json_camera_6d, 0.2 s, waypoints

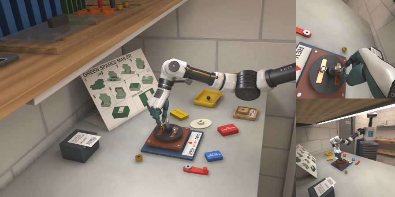R 55 96 1270, 8 89 44, -63 39 -67, 5, tips 15 33 124, 15 61 126, 6 45 62, -10 43 56, -22 42 51. Base. Camera 1620, -8 -89 -45
{"arm": {"position": [0.055, 0.096, 1.270], "rotation": [0.773, 0.225, -0.593, -0.629, 0.392, -0.671], "gripper": 0.005, "thumb": [0.015, 0.033, 0.124], "index": [0.015, 0.061, 0.126], "middle": [0.006, 0.045, 0.062], "ring": [-0.010, 0.043, 0.056], "little": [-0.022, 0.042, 0.051]}, "base": [0.000, 0.000, 0.000]}

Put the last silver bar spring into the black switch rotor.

{"arm": {"position": [0.055, 0.099, 1.272], "rotation": [0.772, 0.227, -0.594, -0.631, 0.390, -0.671], "gripper": 0.000, "thumb": [0.016, 0.042, 0.122], "index": [0.016, 0.053, 0.123], "middle": [0.006, 0.045, 0.062], "ring": [-0.011, 0.044, 0.055], "little": [-0.022, 0.042, 0.051]}, "base": [0.000, 0.000, 0.000]}
